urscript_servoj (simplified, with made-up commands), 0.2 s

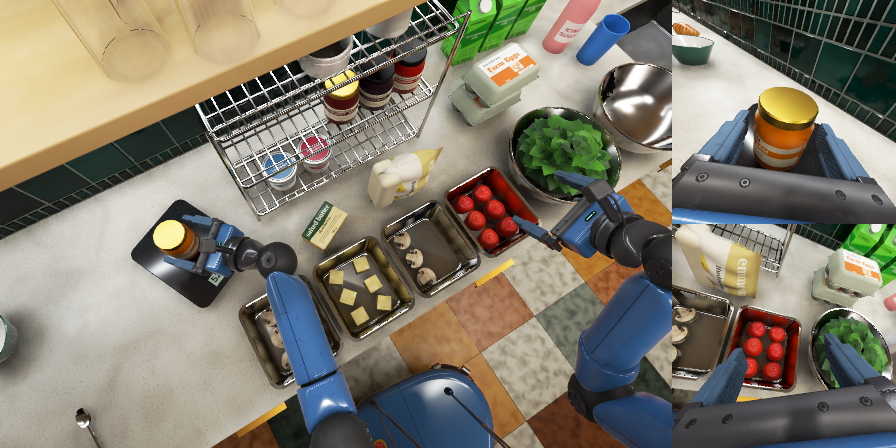R joints 8 15 137 5 -107 142, 546 -265 201, 70 -2 -71, 38 -83 40, 94. L joints 0 35 55 109 54 79, 771 382 73, 59 76 -25, 79 -61 0, 82. Torso joints 696. Camera 465 171 777, 29 -13 -95, -38 -92 1
right: servoj([0.1435, 0.2566, 2.3871, 0.0816, -1.8639, 2.4777])
right: rq_move(0)
left: servoj([-0.0080, 0.6196, 0.9554, 1.8938, 0.9445, 1.3743])
left: rq_move(32)
set_torso([0.696])

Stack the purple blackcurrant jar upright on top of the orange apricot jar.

right: servoj([0.1446, 0.2558, 2.3885, 0.0824, -1.8641, 2.4773])
left: servoj([-0.0543, 0.5426, 1.1467, 1.9530, 1.0297, 1.2604])
